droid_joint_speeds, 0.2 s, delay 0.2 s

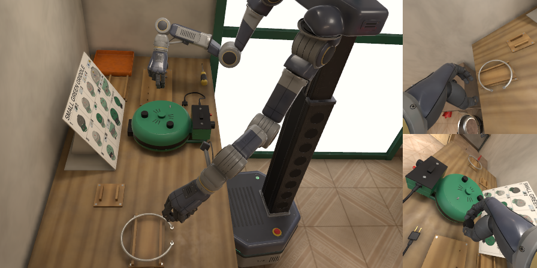R joints -2 28 24 75 27 -101 -87, 493 -191 157, 0 0 -100, 28 96 0, 18, tips 14 27 124, 23 58 125, 7 63 125, -10 43 56, -22 42 51. L joints 32 33 18 77 14 -80 -39, 500 503 208, 0 0 -100, -99 -16 0, 42, tips 15 -18 124, 23 -75 126, 6 -75 125, -10 -40 66, -21 -39 60. Torso joints 746. Base. Camera 614 1081 1092, -18 -70 -69, -98 17 8

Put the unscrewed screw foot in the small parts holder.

[-0.20, -0.40, 0.22, 0.14, -0.14, 0.98, 1.05, 0.96, 0.000, 0.000, 0.000, 0.000, 0.000, 0.000, 0.000, 0.000, 0.000, 0.000, 0.000, 0.000, 0.000, 0.000, 0.000, 0.00, 0.00, 0.00, 0.00, 0.00, 0.00, 0.00, 0.56, 0.000, 0.000, 0.000, 0.000, 0.000, 0.000, 0.000, 0.000, 0.000, 0.000, 0.000, 0.000, 0.000, 0.000, 0.000, 0.000, 0.000, 0.000, 0.00]
